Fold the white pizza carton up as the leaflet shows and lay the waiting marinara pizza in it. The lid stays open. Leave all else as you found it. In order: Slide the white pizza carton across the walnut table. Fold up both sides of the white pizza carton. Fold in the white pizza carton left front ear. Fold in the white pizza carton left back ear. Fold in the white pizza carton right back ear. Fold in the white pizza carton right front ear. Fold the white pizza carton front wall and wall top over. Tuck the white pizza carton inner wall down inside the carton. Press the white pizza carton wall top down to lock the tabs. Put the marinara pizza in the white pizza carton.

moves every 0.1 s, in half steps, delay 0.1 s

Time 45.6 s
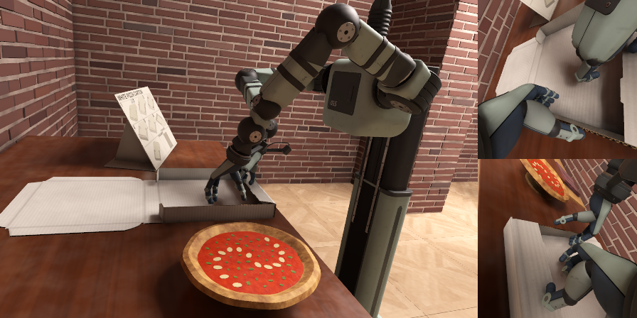C517 R512589474500600500437500422028t509512590i513569591m505536562r491533556e508514554 L502588448525596490590473466073t520501605i518417606m502415606r489416602e550476432

Rt502498501 L500500500t493503499
Rt503497501
hold
Rt503497500 L502500501
hold
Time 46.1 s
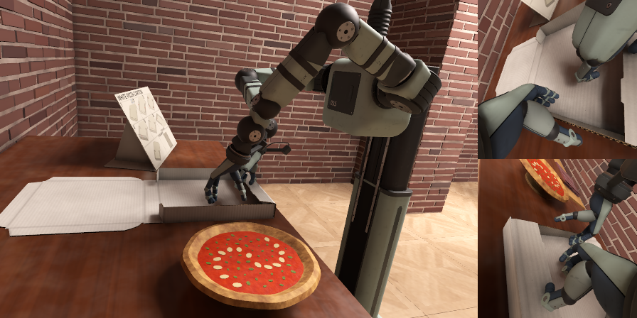C517 R512589474500600500438500422029t511511591i513569591m505536562r491533556e508514554 L501588448526596490590472466075t513504605i518417606m503417605r489416602e550476432

Rt503497500
Rt503497500
Rt503496500
L504498502t500498500m500502500r500502500
Rt503497500 L514490508502494505500t500495500i500504500m500505500r500505500
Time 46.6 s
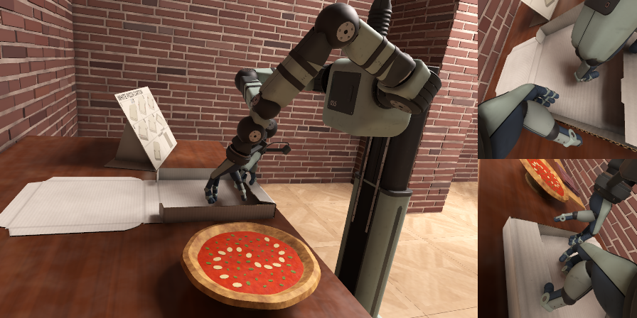C517 R512589474500600500438500422031t512510591i513569591m505536562r491533556e508514554 L502588448526596490590472466075t513505604i518417606m503417605r489417602e550476433

Rt503497500 L527482517503486511500t500492500i500508500m500509500r500508500
L533480523504484514500t500490500i500510500m500510500r500510500
L533480523503484515500t500489500i500510499m500511500r500511500
L533482523504484514500t500489500i500510500m500511500r500511500
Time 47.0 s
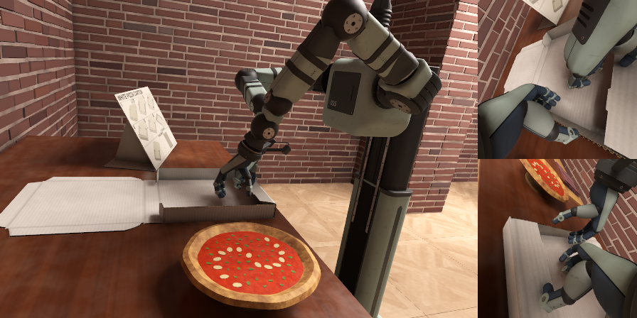C517 R512589474500600500438500422032t513508591i513569591m505536562r491533556e508514554 L507584452518598495595481475056t513495605i517426606m503427605r490426602e553471431

L536486522502484513500t500491500i500509500m500505500r500505500
L540490522502484513500t500497500i500505500m500505500r500505500
Rt502499500 L547494523502484513500t500497500i500504500
L552498521501484510500m500502500
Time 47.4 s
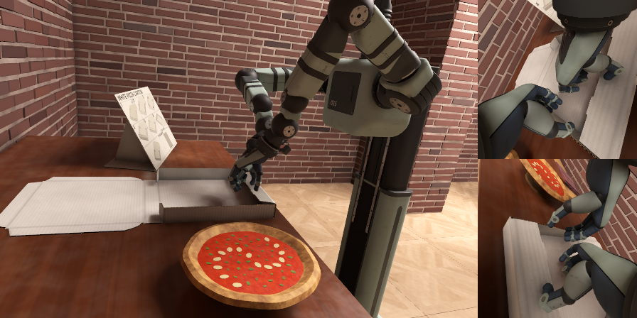C517 R512589474500600500438500422032t513508591i513569591m505536562r491533556e508514554 L515582457509600499599491487037t513486605i517436605m503436605r490435602e555467431

L557504522501484510500t500489498i500507499m500503499
Rt501499500 L559506521501482510500t499500500i500501500m500501500
L555508521500482509500t500501500i500498500
L534514514i500497500
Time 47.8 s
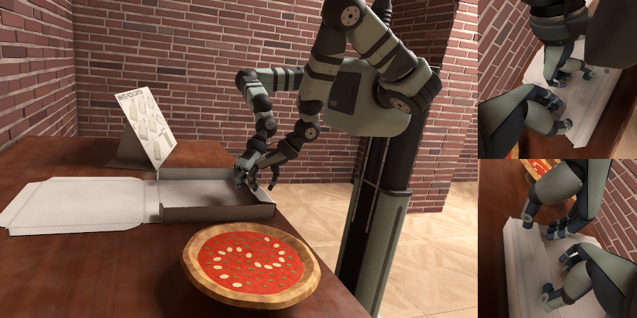C517 R512589474500600500438500422032t513508591i513569591m505536562r491533556e508514554 L527582462501600500600499500029t513481604i517440605m503438605r490436602e553467436

L512522507m500499500
Rt501499500 L502526501
R503504504 L501526498
R489480521497498501500 L502514501
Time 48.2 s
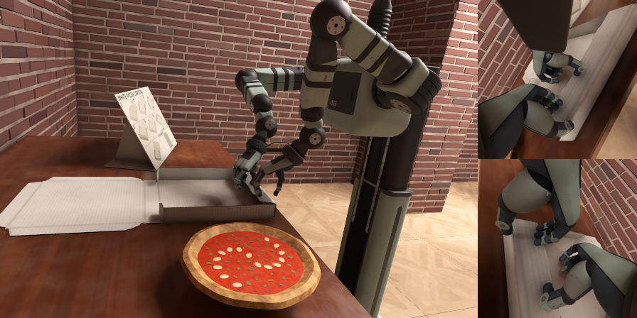C517 R512589475500600500438500422032t514509591i513569591m505536562r491533556e508514554 L529587463500600500600500503033t513484604i517438605m503438605r490437602e549472442

R471454541494496503500t499500500
R464464567492492507500e502484601 Li500499501
R465488586489490508500t499501500e517506628 L504508500m500499501
R467500591487490507500e530510634
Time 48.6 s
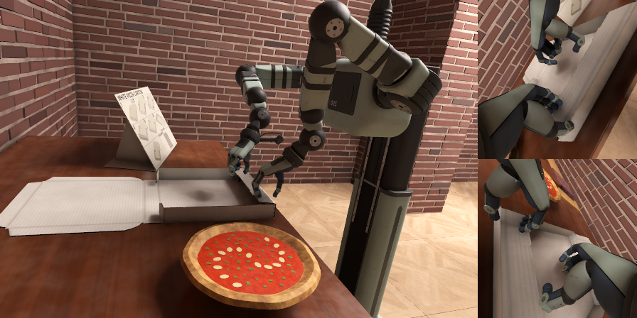C517 R505583486497600496441495419032t513508591i513569591m505536562r491533556e508510568 L529587463499600500600501503033t513484604i517438605m503438605r490437602e548473442

R467500591487490507500e544512628
R465500590486490509500 L504508500i501498501
R465502590486490509500 Lm501499501
R465504590486490509500
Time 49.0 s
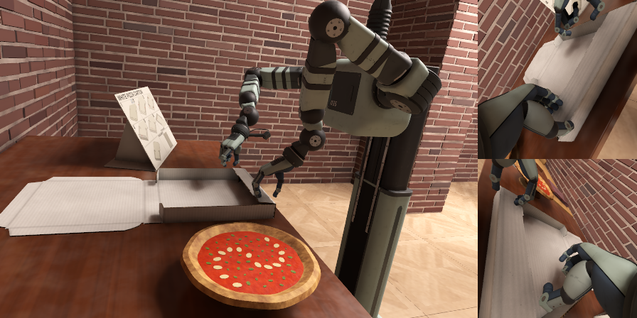C517 R497583506491599485448483416031t513509591i513569591m505536562r491533556e517513597 L529587463499600500600501503033t513484604i517438605m503438605r490437602e548473442

R466514584489490508500
R477546556493492505500
R488570523
R500550491497500501500 Lm500499500
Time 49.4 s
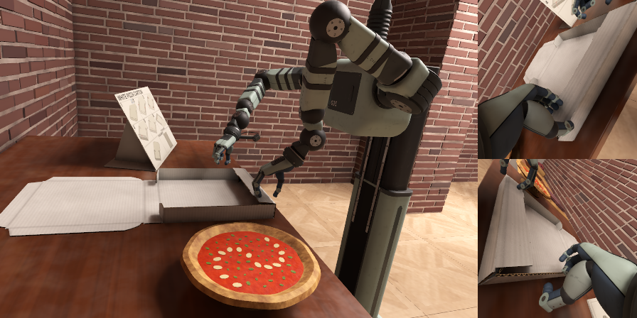C517 R491590521488597478454475415031t513509591i513569591m505536562r491533556e528514611 L529587463499600499600501503033t513484604i518438606m504437606r490437602e548473442

R509516471
R513502464e486516479 Li501497500
R512498465
R507498479
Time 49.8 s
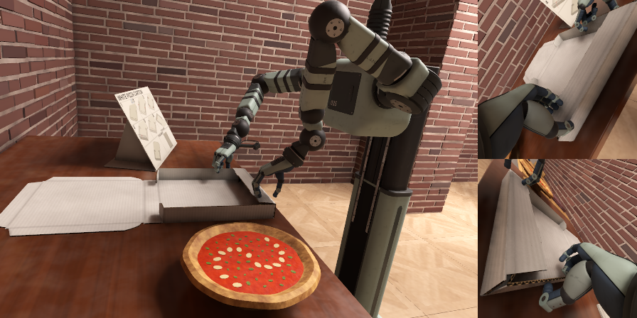C517 R492595516488597477454474415031t512509591i513569591m505536562r491533556e526519607 L529588463499600500600501503033t513483604i518438605m504437605r490437602e548473442

L504506502501500498500
R504498493 Li500498500
Lm499500500
L503508499
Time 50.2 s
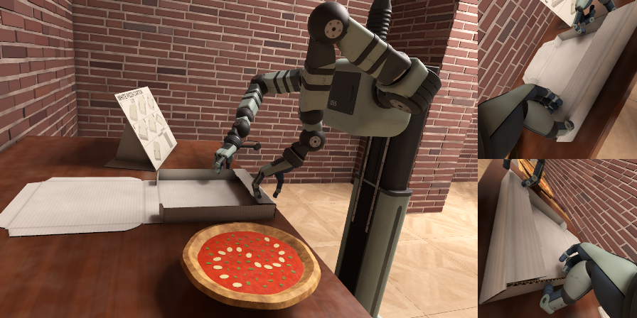C517 R492595514488597477454474415032t511508591i513569591m505536562r491533556e525519606 L529588463499600500600501503034t513483604i518437605m504437605r490437602e548474442

Rt503502499 L503514499
L504518500501498498500
R504492497503500499500t503502499 L504518502
R505460507506500497500t503501499 L504518502i501500501m501500501
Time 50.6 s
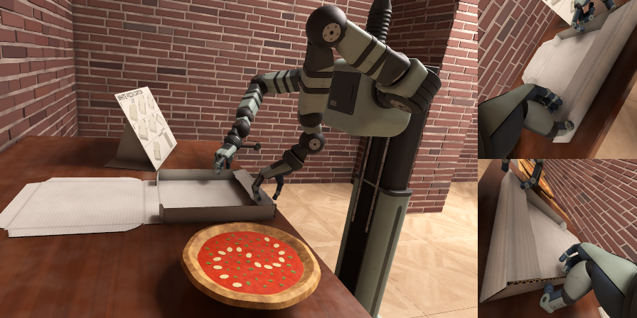C517 R492595514488597477454474415031t511509591i513569591m505536562r491533556e525519606 L529590463499600500600501504034t513483604i517436605m503437605r490437602e547476442

R509430514511504492500t503501499 L504518500
R525438509515516490500t501499500 L504514500
R540460497515528490500t499499500 L504510500499498497500
R544480490512532491500 Lm500501499
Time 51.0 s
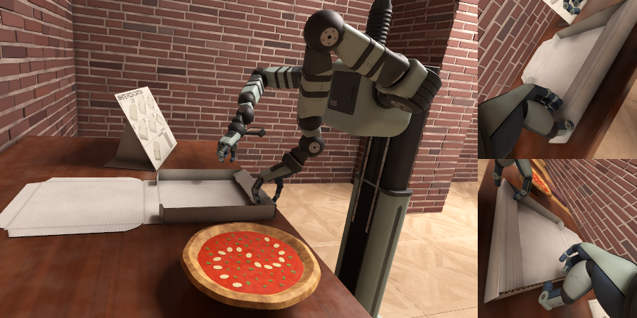C517 R496583516492599486446484417030t514510591i513569591m505536562r491533556e525512608 L529592463498600500600502505034t513484604i518436606m504437606r490437602e546478442

R545490488512534491500t499499500
R547494489511536492500e460488440 Li500501500
R547492489509534491500e454484425
R547494489509534491500
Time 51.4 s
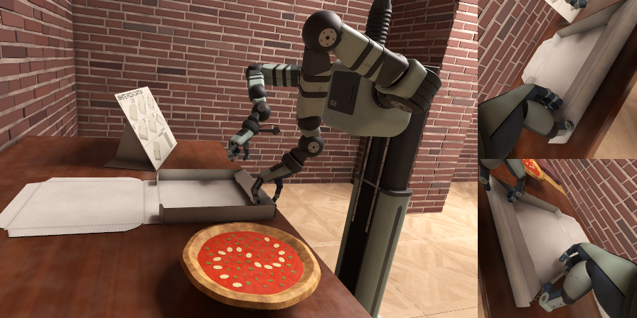C517 R507581514497600495426494433031t513509591i513569591m505536562r491533556e518508599 L529592463498600500600502505034t513484604i518436606m504438605r490437602e545478443

R541494491510532494500 Li499501500
R524494493506522497500
Li500502500
Lm500500501
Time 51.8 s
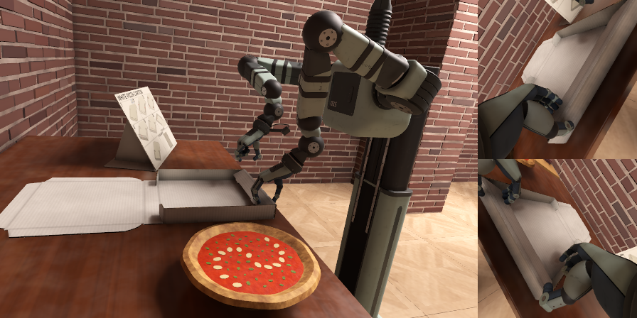C517 R513580512500600499414500448031t513509591i513569591m505536562r491533556e509502578 L529592463498600500600502505034t513484604i518436606m504437605r490437602e546478443

R504500502
Li500503500
Li500503499
Rt500499502i500502503m500500502 Li500504499
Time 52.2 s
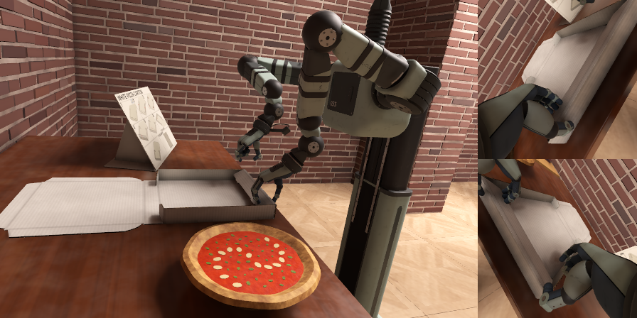C517 R513580513500600500414500449031t513509591i513569591m505536562r491533556e509501576 L529592463499600500600501505034t513484604i518436606m504438605r490437602e546478443

Rt502495508i501507509m499503515r500499508 Lm499499501
Rt501489512i502514512m498514532r499504527
Rt498484510i503514509m498541538r498531544
Rt500486505i504510504m499549526r499553537 Li500504500
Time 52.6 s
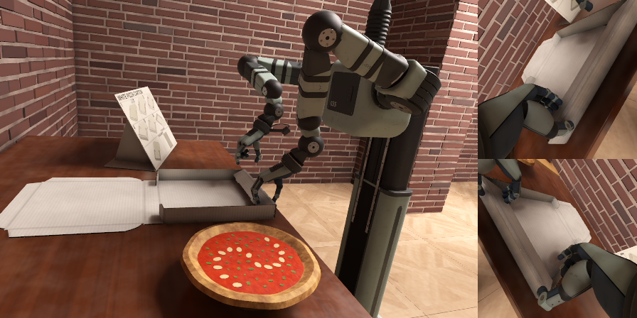C517 R513580513500600500414500449049t514501601i514582603m504543588r490533575e509501576 L529592463499600500600501505034t513484604i517437605m503437605r490437602e546478443

Rt499492501r499551517
Rt500497499i502502500m500519500r499526502
Rr499512498
Lm501500500
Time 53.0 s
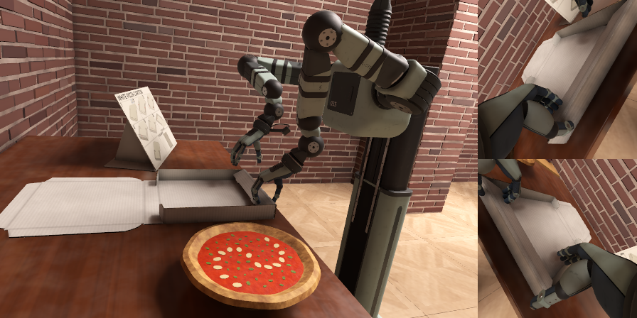C517 R513580513500600500414500449081t513490603i517589604m503588605r490586603e509501576 L529592463498600500600502505034t513484604i517437605m503437606r490437602e546478443

Li500505499
Rr500501500
hold
Rt500505501i500499500m500498500r500499500 Lt500499500i500504500m500502500r500501500
Rt500510501i500496501m500494500r500495500 L507512499t500496500i500505500m500505500r500505500
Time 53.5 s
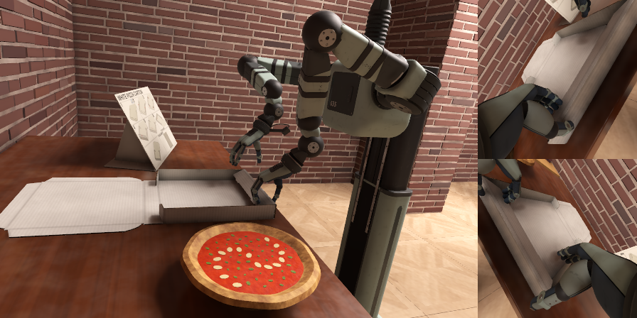C517 R513580513500600500414500449081t513490603i517589604m503590605r489590602e509501576 L529592463498600500600502505034t513483604i518437605m503437605r490437602e546478443

Ri500495501r500495500 L508520498t500495500e494522485
Rt499507501i500493501m500494501r500495500 L508524498i500499500m500501500r500505500
Rt499507500i500494500m500494500r500495500 L509526496t500496500r500505500
R503518499503502499500t500506500i500495500m500495500r500495500 L506524497501498494500t500498500i500502500m500502500
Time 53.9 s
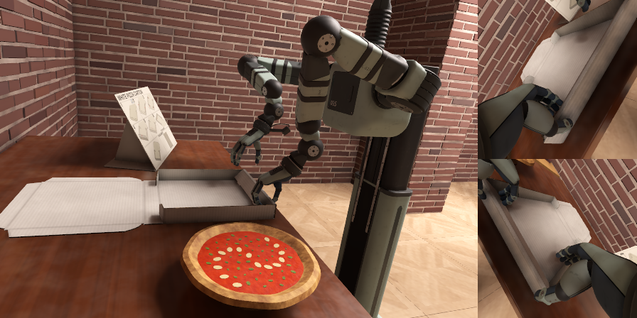C517 R513580513500600500414500449069t513500604i517582606m503583605r489584602e509501576 L529595463498600500600502505029t513479604i518437605m503438605r490442602e545481442

R503540499502502496500t500505500i500496500m500495500r500495500 L506516501500498491500t500494498i500506499m500505499r500502500
R502550496503502495500t500506500i500495500m500495500r500495500 L506512501500498491500
R501552498503502495500t500506500i500495500m500495500r500495500e504544505 L505510503499496493500m500503499r500501500
R503554495503502495500t500505500i500496500m500495500r500495500e504546505 L504510502501496494500
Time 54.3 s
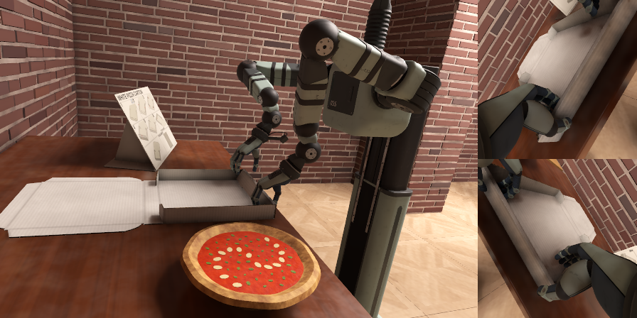C517 R513589512503600502414504450055t513508604i517576605m503576605r490578602e509507576 L529598463503600500600497507025t513477604i518439605m503441605r490445602e544483442

R502550496502502496500t500504500i500495500m500495500r500495500e506540506 L504512502502498492500t501496500m500501500r500501500
R502532496501502498500t500504500i500495500m500495500r500495500 L504510500501498494500t501495499
R503512499i500495500m500495500r500495500 Lt501493499i500504500
Rt500503500i500495500m500495500r500495500 Lt500493498m500501500
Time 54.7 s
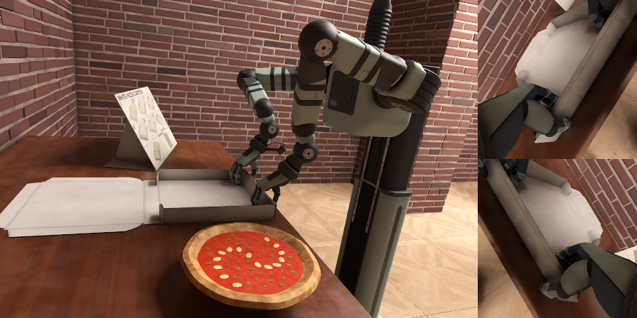C517 R513597512505600503413506452044t513513604i517569605m503570605r490572602e510515576 L529599463506600501599494509024t513477604i518440604m503441605r490445602e544483442

Rt500503500m500495500r500495500 Lt500492498i500506500m500502500r500502499
Rt500503500m500495500r500495500 Lt501491498m500503500r500503499
Rt500503500i501495500m500495500r500495500 Lt501490498i500507499
Rt500503500m500495500r500495500 Lt501488497i500508498m500503499
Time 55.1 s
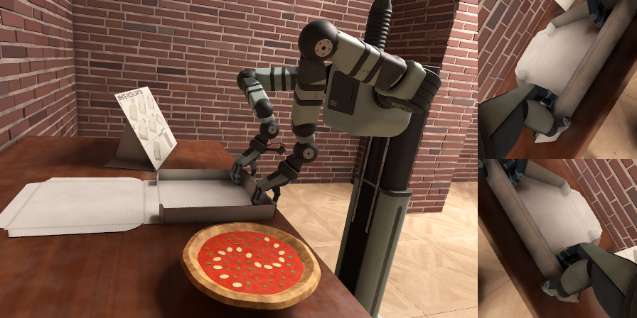C517 R513598512505600503413506452037t513516604i517569605m503564605r490565602e510515576 L529599463506600501599494509022t513476604i518440605m503442605r490447602e544483442

Rt500503500m500495500r500495500 Lt501487496
Rt500504500i500495500m500495500r500495500 Lt501486496i500508498m500503499
Rt500504500m500495500r500495500 Lt501485495i500509498
Rt500504500i500495500m500495500r500495500
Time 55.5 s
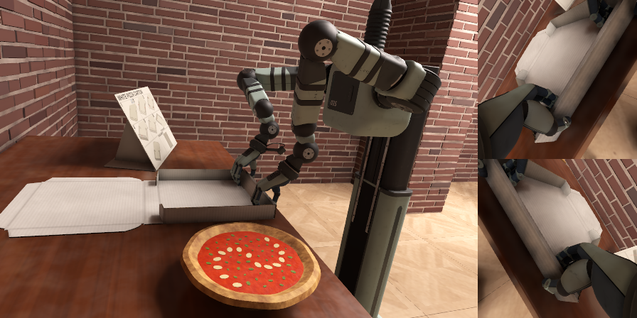C517 R513598512505600503413506452030t513520604i518566605m503558605r490559602e510515576 L529599463506600501599494509021t513476604i518441605m503443605r489447602e544483442

Rt500504500i500495500m500501500r500495500 Lt501482494i499511498m500505499r500502499
Rt500504500i500495500m500501500r500495500
Rt500499500i500495500r500495500 Lt502480493i499512497
Ri500494500r500495500
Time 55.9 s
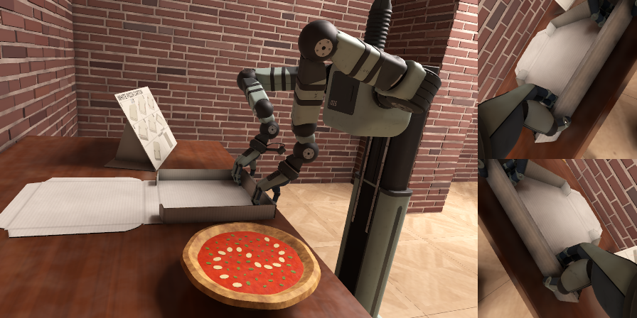C517 R513598512505600503413506452025t513523605i518563606m503558605r490553602e510515576 L529599463506600501599494509020t513475604i517441605m503443605r489447601e544483442

Ri500494500r500499500 Lt502478492i500513497m500506498
Ri500494500
Rt500503499i500497499m500499499r500501499 Lt502476491i500514496
Rt501509498i500494498m500497499 Lt502475490i500515496m501506498r501502500
R506502501500500500500r500499500 L504504500500500500500
R506502501499500502500i500494499r500499500 L504504500499500502500t502474489i500516496m501507498r500503499
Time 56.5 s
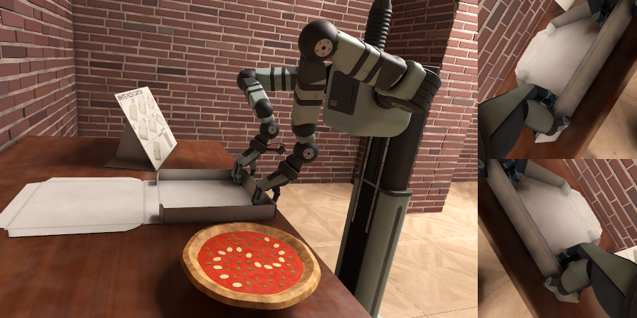C517 R513598512505600503413506452023t513523604i518560605m503557605r489553602e510515576 L530599463506600501599494509020t513475604i517442605m503443605r489447601e544483442

R504500500498500504500t500507498i500494499 L503504499500500504500t503472488i499518495m500508498r500503499
R504500500498500504500t500508498i500493499m500497499
R504500500498500504500t500509498 L503504499499500502500
R504500502498500504500t501510497i499492498r500498499 L503504499498500504500
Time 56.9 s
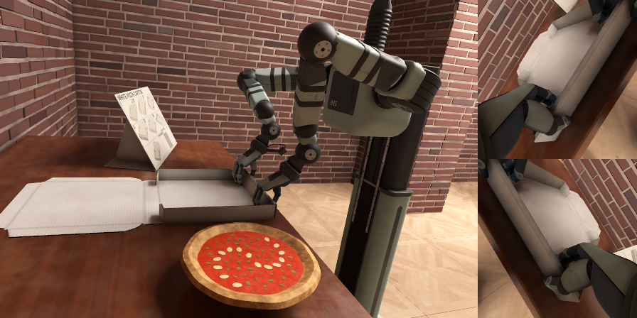C517 R513598512503600501412503452021t513524604i518559605m503556605r489552602e510515577 L530599463503600501600497509018t513474604i517443605m503445605r490448601e543484443

R504500502498500504500 L503504499500500504500
R503500499498500504500t501512497i499490498m500496499 L503504499501500503500
R503500499498500504500 L503504499499500502500
R503500499498500504500t501514496i500489498m501495499 L503504499498500504500
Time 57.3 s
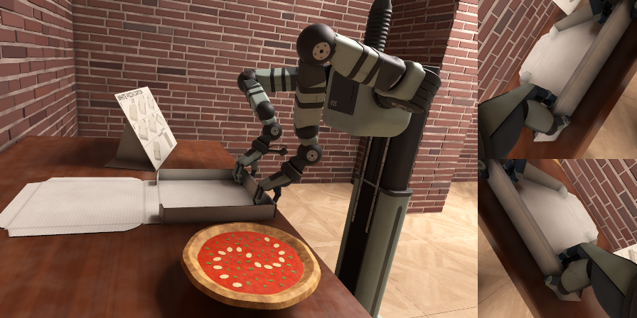C517 R514598512500600500412500452020t513525604i517559605m503556605r489552602e510516578 L530599463500600500600500509017t513474604i517443605m503445605r490448601e543485443

R503500499498500504500t501516495i500489497 L503504499500500504500
R503500499498500504500t501517495i500488497m500494498r500498499 L503504499500500504500
R503500499498500504500t501518494i500487496m500494498 L503504499500500504500
R503500499498498504500 L503504499
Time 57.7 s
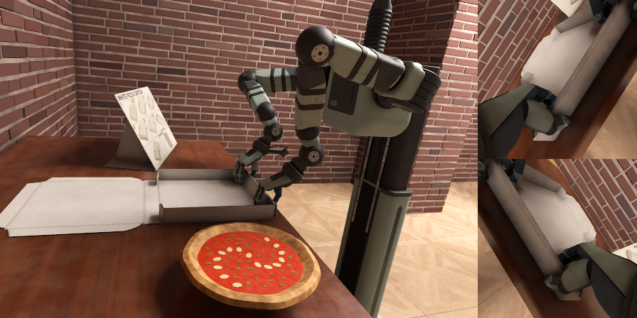C517 R514598512497600498412497452019t513526604i518558605m504555605r489551602e511517579 L530599463496600500600504509017t513473604i517443605m503444605r490448601e543487444

R503500499498500504500t501519493i499486496m500493498 L503504499500500504500t502473488i500518494m500509497
R503500499498500504500t501520492m500493497r501498500
R503500499498500504500t501521492i499485495 L503504499498500504500
R503500499498500504500 L503504499500500504500
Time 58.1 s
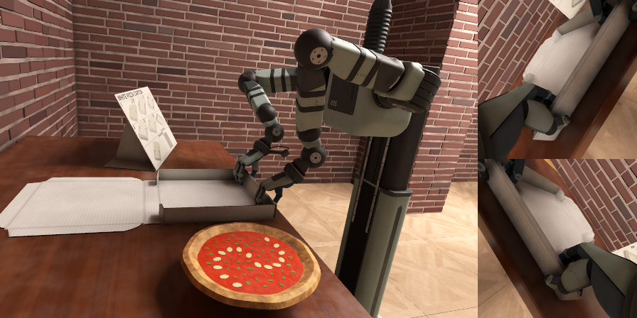C517 R514598512495600497413494451017t513526604i517558605m503555605r489551601e511517580 L530599463494600500599506508016t513473603i517442605m503444606r490448601e542488444

R503500499497500505500t502522491i500484495m501492497r500496499 L503504499500498504500
Rt502523491i500483495 L503504499500498504500
R503500499498500504500t502524490 L501504498500500504500
R501500498497500505500t502524489i500482494m500491496r500496499 L501504498500500504500t503477489i500518493m501508496r500504499
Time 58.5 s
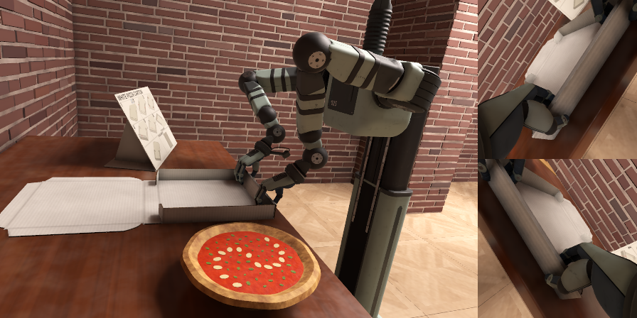C517 R514598512492600496413491452015t513528603i517557605m503554605r490551602e511517581 L530599464491600499599509509015t512471603i517443605m503445606r490448601e542490444

Rt502524489m500491496 L503502499498500504500
R501498498498500504500t503524489i499482493m500491496r501496499 L503502499498500504500t504478490i500519493m501510496
R503498499497500505500 L503500499500500504500t504481492r500503499
R504498497497500505500t502519491i499483493m500492497 L503500499500500504500t502492498i500512497m500504499r500500501
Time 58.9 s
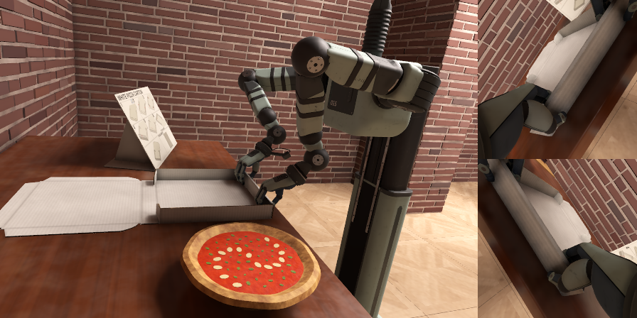C517 R514598512489599494413488452003t513535601i518552604m503550603r490547601e511515581 L530599463488599499599512508003t513464601i517447604m503449603r490451601e541492444

R503496499498500504500e493482483 L504500500500500504500t501491497
Re496488491 L504498502500500504500t501489496i499512496r500501500
R502498501499500502500t503521490m501492497r500497499e499494497 L504500502t502485494i499514495m500505498r500502499
hold
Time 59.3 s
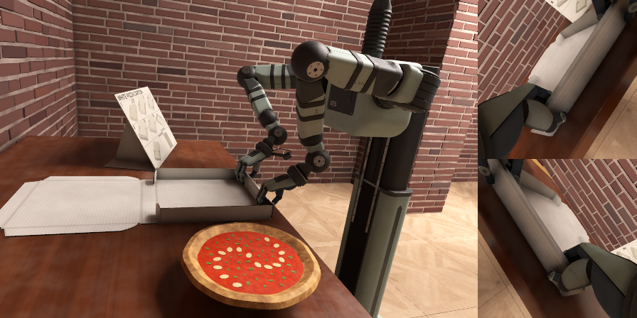C517 R514598512487599493414485452003t512534602i516552604m503549603r490547601e510511578 L530599463484599499598516509004t513466602i518448605m503450604r490451602e541495443

Lt501489495i500512495m500504498
Rt502518492i500485495m501493497 Li499511495
Rt501508497i500494498m500497499r500499500 Lt500495498i500505498m500502499r500501500
Rt500500499i500501500m499500500r500501500 Lt500500501i500500501m500499500r500499500
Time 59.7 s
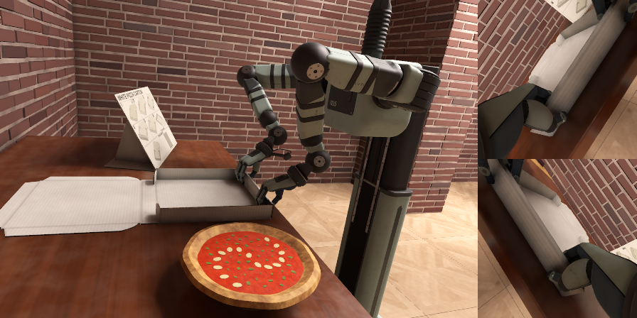C517 R514598512486599492414484452004t512534602i516552605m503549604r490547601e510511577 L530599463484599499598516509004t513466602i517448604m503450604r489451601e541495442

Rt500499500m500501500 Lt500501500i500499500
Ri500501500r500501500 Lm500499500r500499500
Rm500501500r500501500 Lt500501500i500500499m500499500r500499500
Rt500499499i500502499m500502499r500503500 Lt500501500i500499500m500498500r500498500
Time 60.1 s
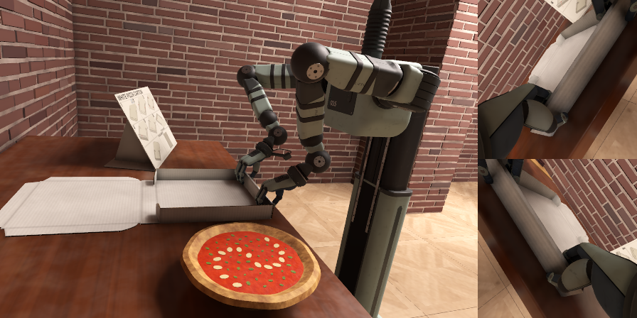C517 R514598512486599492414484452008t513532603i516554605m503551604r490548602e510511577 L530599463484599499598516508008t513467602i518446605m503448604r489450601e541495442

Rm500502499 Lt500502500i500499500r500498500
R504500497 Li500499500m500499500
R510494490500498496500 L502490501501500498500
R504482493501500494500t500496501i500500501m500501501r500503500 L499480502501498494500t500502500r500498500
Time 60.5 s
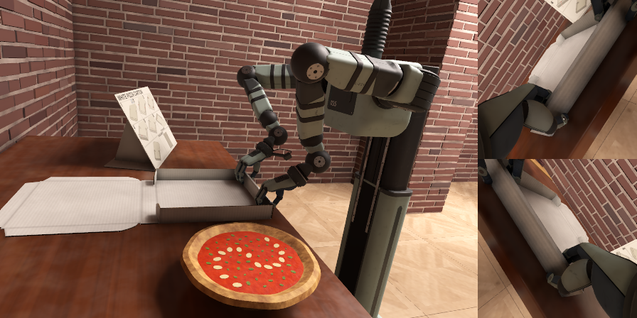C517 R514598512487599492414485452011t513531602i516556604m503553604r490551602e510511577 L530599463485599499598516509011t513469602i518444605m503446604r489448601e541495442

R497476501503502495500t500495502i501499501m500501501r500504500e522558535 L498476504499498493500t500504501m500499500r500497500
R495474502505502496500m500501501e515550506 L500476504499500493500i500501500e509460505
R492468498507502492500t500496501m500501500 L497468501501500489500t500504501
R491458495508502489500t500497501m500501500 L495458502501498485500t500503501r500499501
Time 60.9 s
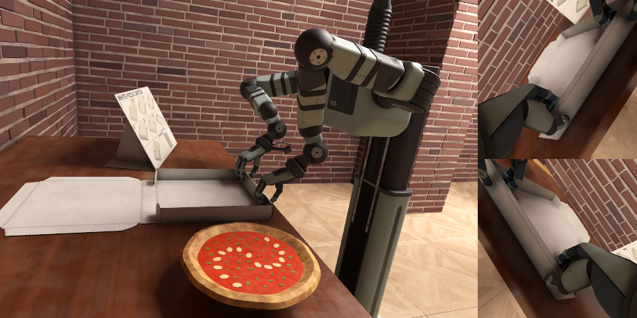C517 R514594511491599494413489452016t512526603i517555605m503554605r490555602e514523584 L529595464489599499599511509015t513472603i518444605m503446604r489446601e542488443

R493460492513504484500m500501501r500501501e472450442 L494460506502496480500t500503501m500499501r500499501
R499470490515506481500e476440444 L495470509503496477500
R502482492510504485500e485454469 L498484508502498483500t500502501
L500494504
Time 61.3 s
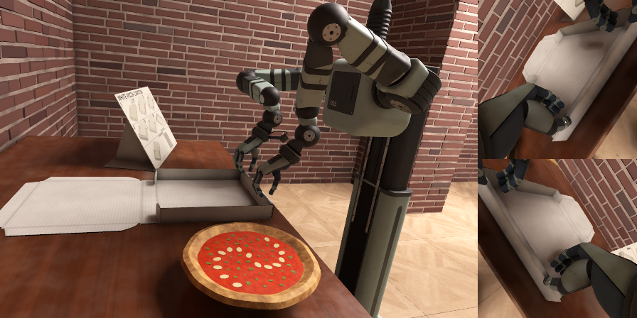C517 R513586510503600501411504455019t512523604i517555605m503555605r490556602e509516574 L528587465504600500599496511018t513476604i518445605m503444605r489444602e548474442

hold
Li500499501
hold
hold
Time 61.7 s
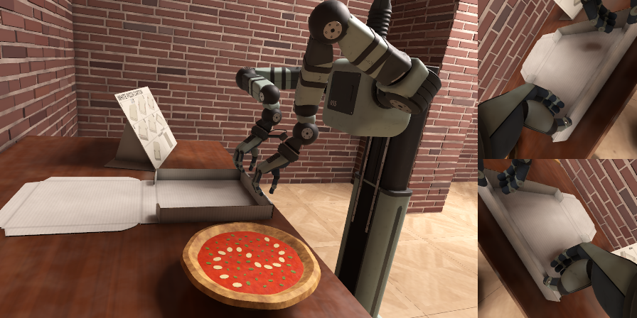C517 R513585510506600503411507455019t512523604i517555605m503555606r490556603e509513572 L528586465507600501599493511020t512477605i518444605m503444605r489444602e548473441

L503498499
R505498498 L503498499
L503498499
hold
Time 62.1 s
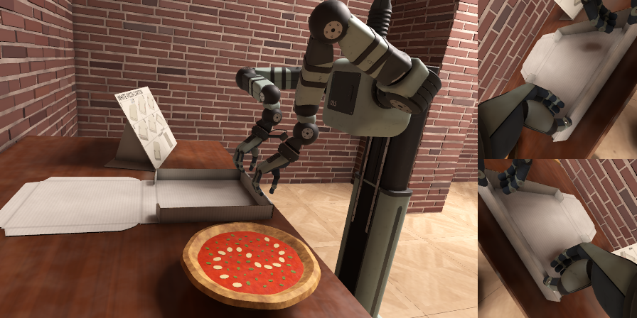C517 R513585509506600503411507455019t512523604i517555605m503555606r490556603e509513572 L528586465507600501599493511020t512477605i518444606m503444605r489444602e548473441

hold
R503498499501500498500m501499499r500498500 L502500501501500498500t500498500i500502500m501501500r500501500
R504500497502500496500t500504500i501497500m501495499r500495500e497488496 L501500503500500496500t500494500i500506500m501504500r500505500
R504500497503500495500i501496500m500495500r500494500e498484495 L501500503500500496500t500494500i500507500m500505500r500505500
R504500497t500504500i500496500r500494500e498486495 L503502504500500496500t500494500i500507500m500505500r500506500
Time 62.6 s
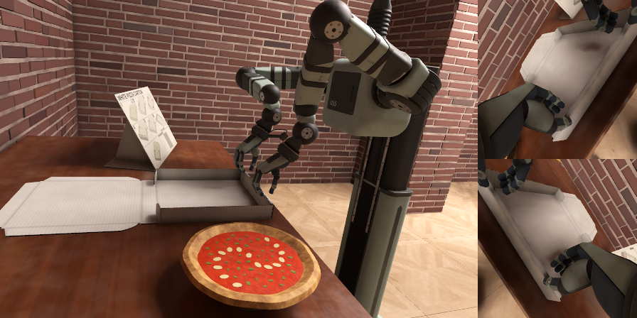C517 R514585509507600504411508455017t512524604i517554605m504554605r490554603e509512571 L528586465508600501599492511017t513475605i518446606m504446605r489446602e548473441

R504500497502500496500t500504500i500496500m500496500r500494500e498486495 L501502503500498496500t500494500i500507500m500505500r500506500
R504500497502500496500t500504500i500496500m500495500r500494499e498486495 L502500501500500496500t500494500i500507500m500505500r500506500
R503502499502500496500t500504500i500496500m500495500r500494499e499488497 L502500501500500496500t500494500i500506499m500505500r500506500
R501502498502500496500t500504500i500496500m500495500e498490499 L502502501t500495500m500505500
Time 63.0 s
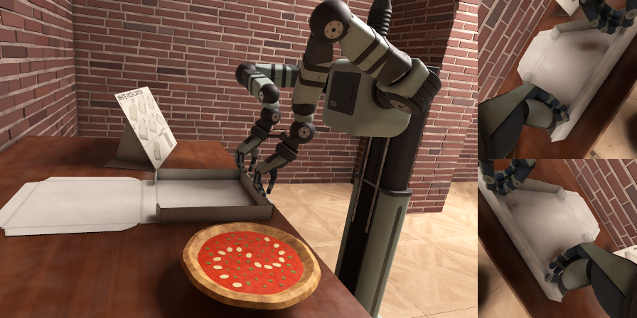C517 R514585509511599505411512455007t512529604i518549605m503548605r490546602e508508570 L528587466512599501599488511002t513468605i518454606m503452605r489453602e549473441

R503508499t500504500i500496500m500495500e500492496 L503510504501500498500t500495499i500503499m500502500
R503516499t500504500i500495500e497498496 L502516501t501494498i500502499m500501499
R503518499t500504500e500502496 L503518499t501495498r500501500
R504518500501500498500t501506498i499497499m500499500r500496500e500502496 L506524501
